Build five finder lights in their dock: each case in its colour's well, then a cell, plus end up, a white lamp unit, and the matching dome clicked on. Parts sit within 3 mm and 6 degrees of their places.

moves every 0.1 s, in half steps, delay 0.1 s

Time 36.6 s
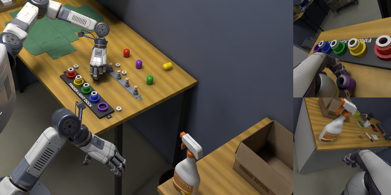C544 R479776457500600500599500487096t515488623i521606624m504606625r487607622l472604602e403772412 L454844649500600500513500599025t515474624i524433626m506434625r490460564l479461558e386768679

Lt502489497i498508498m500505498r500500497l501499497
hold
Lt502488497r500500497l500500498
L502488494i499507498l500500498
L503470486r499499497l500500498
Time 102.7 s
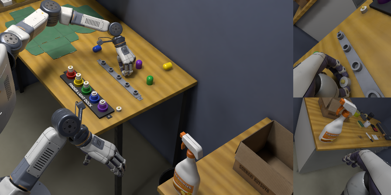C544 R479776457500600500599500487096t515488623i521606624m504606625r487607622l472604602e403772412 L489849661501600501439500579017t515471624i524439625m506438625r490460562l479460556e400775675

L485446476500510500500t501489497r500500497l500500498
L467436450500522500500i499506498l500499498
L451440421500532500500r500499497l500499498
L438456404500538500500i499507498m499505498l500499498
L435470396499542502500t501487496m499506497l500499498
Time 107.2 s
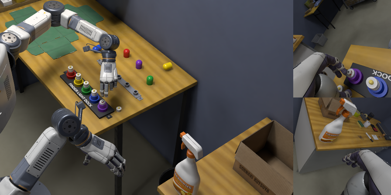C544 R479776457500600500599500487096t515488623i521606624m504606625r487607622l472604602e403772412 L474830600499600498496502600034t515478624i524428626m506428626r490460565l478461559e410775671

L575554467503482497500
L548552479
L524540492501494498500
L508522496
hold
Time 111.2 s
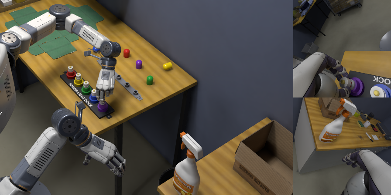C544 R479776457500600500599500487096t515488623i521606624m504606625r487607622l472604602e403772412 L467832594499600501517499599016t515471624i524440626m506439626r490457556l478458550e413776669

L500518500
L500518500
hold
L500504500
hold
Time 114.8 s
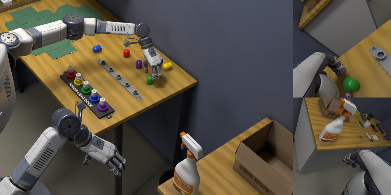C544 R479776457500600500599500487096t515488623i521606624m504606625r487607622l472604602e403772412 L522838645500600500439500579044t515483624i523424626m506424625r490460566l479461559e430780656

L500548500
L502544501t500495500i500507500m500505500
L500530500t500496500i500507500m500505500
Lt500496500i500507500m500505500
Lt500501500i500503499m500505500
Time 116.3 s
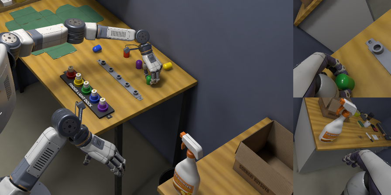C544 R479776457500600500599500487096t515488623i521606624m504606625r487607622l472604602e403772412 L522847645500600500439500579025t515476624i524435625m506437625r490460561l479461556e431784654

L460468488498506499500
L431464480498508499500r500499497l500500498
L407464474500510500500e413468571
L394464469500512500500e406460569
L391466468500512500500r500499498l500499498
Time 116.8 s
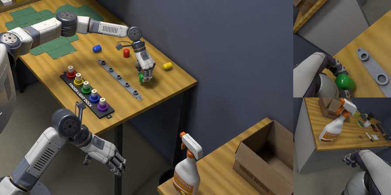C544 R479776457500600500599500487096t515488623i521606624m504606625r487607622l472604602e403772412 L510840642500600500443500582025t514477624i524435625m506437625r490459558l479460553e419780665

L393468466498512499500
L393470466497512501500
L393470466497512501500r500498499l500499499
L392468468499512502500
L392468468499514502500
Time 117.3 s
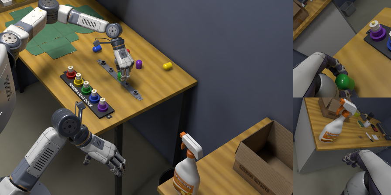C544 R479776457500600500599500487096t515488623i521606624m504606625r487607622l472604602e403772412 L484833634501600500451500587025t514477624i524435625m506437625r490458556l478459551e397771676

L392468468499514502500
L391468466499514502500
L395474467499512502500
L399484468497512501500
L416500474497510501500
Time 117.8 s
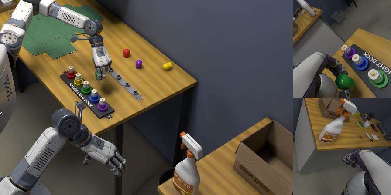C544 R479776457500600500599500487096t515488623i521606624m504606625r487607622l472604602e403772412 L456825625501600501462500592025t514477624i524435625m506437625r490457556l478458551e374762680

L442516484
L471522492
L491516497500502500500
hold
L500500500
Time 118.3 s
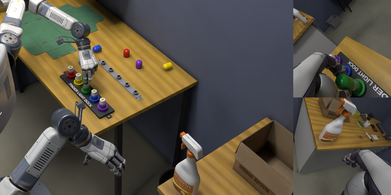C544 R479776457500600500599500487096t515488623i521606624m504606625r487607622l472604602e403772412 L445828622500600500465500594025t514477624i524435625m506437625r490457556l478458551e369759680

hold
L500500500499500502500
L502504501496500505500
L504508499494500506500
L504512499494500504500t502474492i498515495m500512495
L503516499
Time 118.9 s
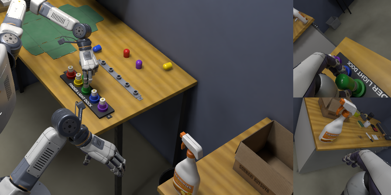C544 R479776457500600500599500487096t515488623i521606624m504606625r487607622l472604602e403772412 L446829622498600497466502594025t514477624i524435625m506437625r490457556l478458551e371760680

L500520500
L500522500
L500518500
L500514500
L500510500
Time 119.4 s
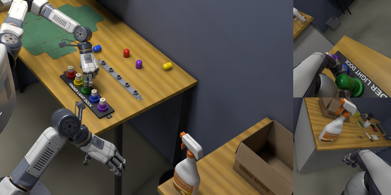C544 R479776457500600500599500487096t515488623i521606624m504606625r487607622l472604602e403772412 L446833622497600496466502594025t514477624i524436625m506437625r490457556l478458551e372761680

L500510500
hold
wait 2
Lt502487497i499507498m500506498
Lt501500500i500501500m500501500
Lt500502500i500498500m500498500
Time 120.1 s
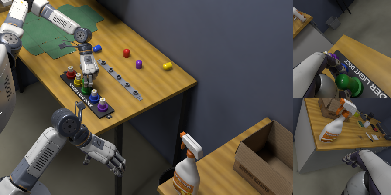C544 R479776457500600500599500487096t515488623i521606624m504606625r487607622l472604602e403772412 L446834622498600496466502594026t514477624i524435625m506437626r490457556l478458551e372761680

Lt500503500i500496500m500496500
Lt500505500i500491500m500490500r500501502l500501501
Lr500504504l501503503
Lt501500500i500496500r500501505l501502505
Lt501497500r500501503
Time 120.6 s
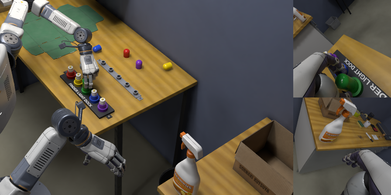C544 R479776457500600500599500487096t515488623i521606624m504606625r487607622l472604602e403772412 L446834622498600496466502594040t514483624i524427626m506428626r490458558l478460552e372761680

L500488500t501500500i499497500m500497500r499499505l500500502
L500468500l500499503
L510450514500494500500m500498499
L522442540500488500500r500500502l500500502
L540452567500480500500l500500501e487502500
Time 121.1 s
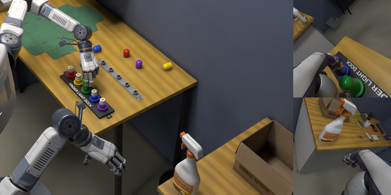C544 R479776457500600500599500487096t515488623i521606624m504606625r487607622l472604602e403772412 L447828623498600496464502593044t515483624i523424626m506424625r490459564l478460558e370760680

L552476588502474501500e496506501
L558502599502468501500r500501501l501500501e508510501
L561516604502468501500
L560520600503468499500
L560520602503468499500
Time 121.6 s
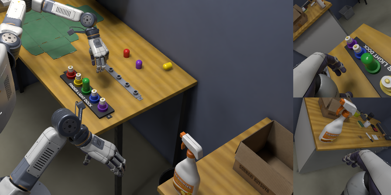C544 R479776457500600500599500487096t515488623i521606624m504606625r487607622l472604602e403772412 L458825642498600496446502584044t515483624i523423626m506424625r490460566l479460559e370761680

L558520601503468499500
L560520602503470499500
L560520602503470499500
L560520600503468499500
L560518602503468499500
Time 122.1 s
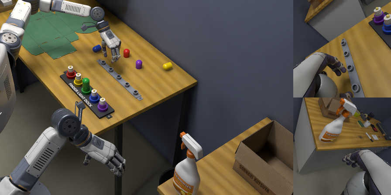C544 R479776457500600500599500487096t515488623i521606624m504606625r487607622l472604602e403772412 L472829667499600497426501567044t515483624i523423626m506424625r490460566l479461559e378764680

L560518602504468499500
L560520600504470499500
L557522592503470499500
L549524579503474499500
L534526559503482499500
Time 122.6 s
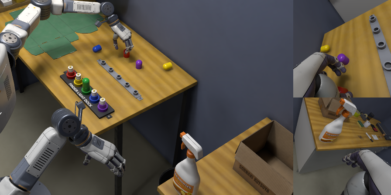C544 R479776457500600500599500487096t515488623i521606624m504606625r487607622l472604602e403772412 L488835693500600498410501544044t515483624i523423626m506424625r490460566l479461559e395771677

L520520535503490499500
hold
L503502503
hold
hold
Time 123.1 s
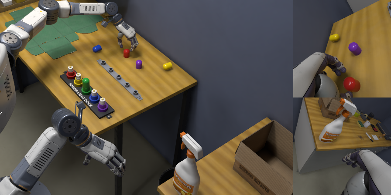C544 R479776457500600500599500487096t515488623i521606624m504606625r487607622l472604602e403772412 L491838699500600499407501538044t515483624i523423626m506424625r490460566l479461559e399773676

L501518498501500503500
L499536497t500495500i500506500m500504500
L499548497
L497544501t500495500i500506500m500504500
L500528500t500496500i500506500m500504500
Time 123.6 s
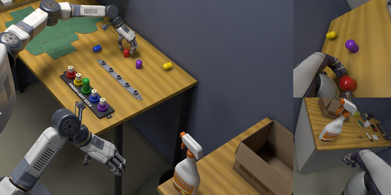C544 R479776457500600500599500487096t515488623i521606624m504606625r487607622l472604602e403772412 L491843699499600500407499538037t515479624i523428626m506426625r490460566l479461559e400775675

L500512500t500496500i500506500m500504500
Lt500496500i500506500m500504501
Lt500501500i500501500m500504501
Lm500505500
Li500500499m500506499
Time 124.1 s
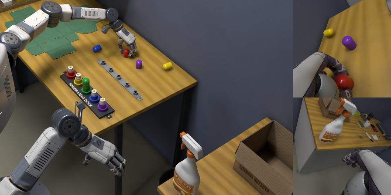C544 R479776457500600500599500487096t515488623i521606624m504606625r487607622l472604602e403772412 L491847699499600500407499538029t515477625i524433626m506432626r490460566l479460559e401776674

Lt501488498i500507498m500504498r500500499
Lt501479495i499511497m500506497r500500497l500500497
Lt501484497i499507499m500503499
Lt501484496i499508498m499506498r500500497l501500497
Lt502482495i498510497m499507497r500500497l501499498
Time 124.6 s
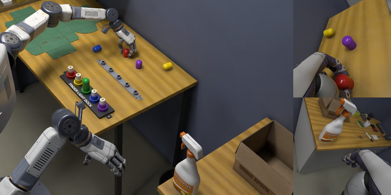C544 R479776457500600500599500487096t515488623i521606624m504606625r487607622l472604602e403772412 L491847699499600500407499538026t515476624i524435626m507434626r490460563l478460557e401776674

L495494496500502500500t502480495i498511497m499509497l501499498
L483480488500506500500r500500497l500500498
L463468474500514500500i498512497m500509497l500500498
L438462455500522500500t502479494r500499497l500500498
L417464441500530500500m500509496r500499497l500499498
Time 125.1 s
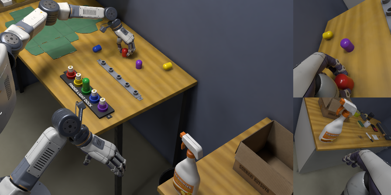C544 R479776457500600500599500487096t515488623i521606624m504606625r487607622l472604602e403772412 L487843695499600500410499543025t515475624i524435626m506434625r490460559l479460553e393771677

L409466434500532500500t503476493i498513496m500510496l500499498
L406468431498534499500t503474492i498515495m500511495r500499498e411454513
L406468431497534501500l500499499e415462506
L404468430497534501500r500498499
L403470432499534502500
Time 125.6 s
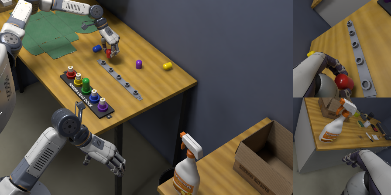C544 R479776457500600500599500487096t515488623i521606624m504606625r487607622l472604602e403772412 L465835679500600501424500565025t515475624i524435626m506435625r490458556l478458551e372761680

L403470432499534502500
L406470431499534502500
L406470431497534501500
L406470431497534501500
L407474433497534501500
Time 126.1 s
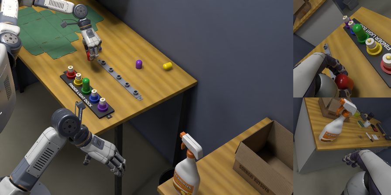C544 R479776457500600500599500487096t515488623i521606624m504606625r487607622l472604602e403772412 L442827663500600501445499584025t515475624i524435626m506435625r490457556l478458551e354753677

L409482434499534502500
L422498445499528502500
L448516462498518499500
L473524480498510499500
hold
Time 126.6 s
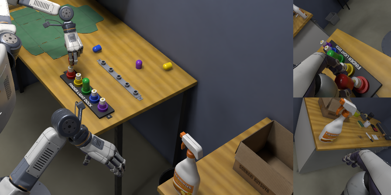C544 R479776457500600500599500487096t515488623i521606624m504606625r487607622l472604602e403772412 L424826650500600501465499594025t515475624i524435626m506435625r490457556l478458551e343749674

hold
L500500500499500502500
Lm500510497
hold
L502504501496500505500
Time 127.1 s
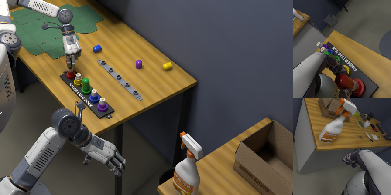C544 R479776457500600500599500487096t515488623i521606624m504606625r487607622l472604602e403772412 L424828649500600500466500594025t515475624i524435626m506435625r490457556l478458551e344749674

L503506499492500510500
L503512499492500510500
L500516500
L500520500
L498522499
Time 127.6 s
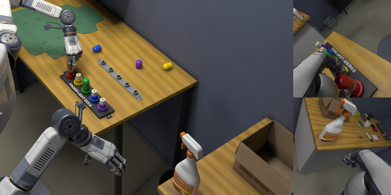C544 R479776457500600500599500487096t515488623i521606624m504606625r487607622l472604602e403772412 L424830649494600496466502594025t515475624i524435626m506434626r490457556l478458551e347751675

L500520500
L500514500
L500510500
L500510500
L499510502
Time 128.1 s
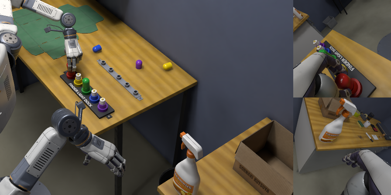C544 R479776457500600500599500487096t515488623i521606624m504606625r487607622l472604602e403772412 L424833649495600496466502594025t515475624i524435626m506435625r490457556l478458551e348751676

hold
hold
hold
hold
Lt501486497i499508498m500505498
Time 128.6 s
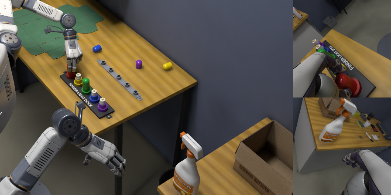C544 R479776457500600500599500487096t515488623i521606624m504606625r487607622l472604602e403772412 L424834649495600496466502594025t515475624i524435626m506434626r490457556l478458551e349751676

Lt501500500i500501500m500501500
Lt500502500i500498500m500498500
Lt500504500i500496500m500496500
Lt500506500i499491500m500492500r500501502l500501501
Lt500505500i499492500r500503503l501503503
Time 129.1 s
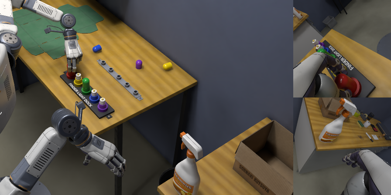C544 R479776457500600500599500487096t515488623i521606624m504606625r487607622l472604602e403772412 L424834649494600496466502594035t515480625i524430626m506429626r490457556l478458551e349751676

Lt500501500i500496500m500497500r500502506l500501504
Lt500498500r500501504l501502504
L500488500t500501500i500498500m500498500l501501505
L500468500r500500502
L505442510503498497500r500500502
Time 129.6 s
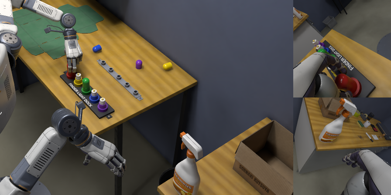C544 R479776457500600500599500487096t515488623i521606624m504606625r487607622l472604602e403772412 L424832649494600496466502594042t515482625i524424626m506425626r490460562l479461558e348751675

L512424526505494491500r500500502l500500502
L524432553510490484500r500500502
L535464580514484477500r500500502
L544502598518482472500r500500502
L546526605519480471500
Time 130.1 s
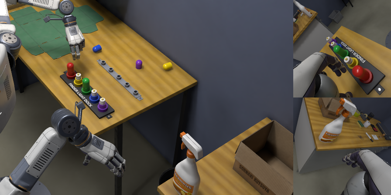C544 R479776457500600500599500487096t515488623i521606624m504606625r487607622l472604602e403772412 L430821663508600505457499590044t515483625i523424626m506424626r490460565l479461560e342750673

L548534604520480469500
L547536601519480471500
L547538601520480469500
L547538601521478469500
L546540599521480471500
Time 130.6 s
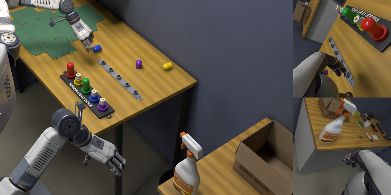C544 R479776457500600500599500487096t515488623i521606624m504606625r487607622l472604602e403772412 L442829689530592524442498581044t515483625i523424626m506424626r490460566l479461560e344758675

L543540594518480472500
L537540581515484476500
L527536556513488481500
L516526533508494488500
L508514513
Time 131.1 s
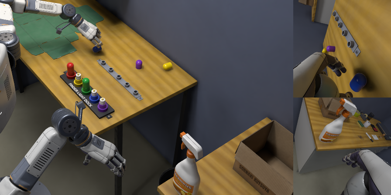C544 R479776457500600500599500487096t515488623i521606624m504606625r487607622l472604602e403772412 L450837706541583538433500574044t515483625i523424626m506424626r490460566l479461560e347766677

hold
hold
hold
L498518499500498500500
L498536499t500494500i500507500m500506500
L499548497
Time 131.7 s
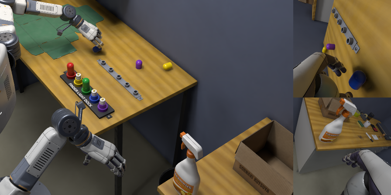C544 R479776457500600500599500487096t515488623i521606624m504606625r487607622l472604602e403772412 L451839707542582539432500573044t515483625i523424626m506424626r490460566l479461560e348768677

L500544500i500507499m500506499
L500528500t500495499i500508499m500506499
L500512500t500495500m500506500
Lt501500500i501500500
Lt502491498i499503499m500503499r500500499l500500499
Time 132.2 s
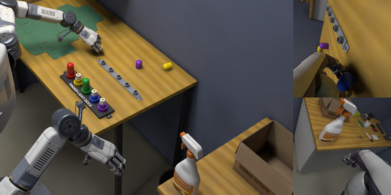C544 R479776457500600500599500487096t515488623i521606624m504606625r487607622l472604602e403772412 L451847707542582539432500573029t514477625i524433626m506433625r490460566l479461560e349772677

Lt502480495i499508498m500506497r500500497l501500497
Lt503476493i498510497m500508496
Lt502481495i499509497r500500497l501499497
Lt503479494i499511497m499509496r500500497l501500497
hold
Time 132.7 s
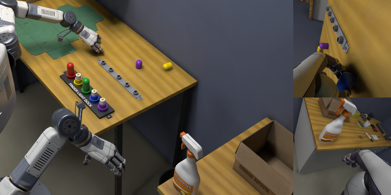C544 R479776457500600500599500487096t515488623i521606624m504606625r487607622l472604602e403772412 L451847707542582539432500573027t514476624i524434625m507433625r490460562l479461556e349772677

Lr500500497l500500498
Li498510497l500500498
L500494494499500504500r499500497
L502480482495500507500l500499498
L505468462489500513500
L509466439480500521500i499511497r500499499
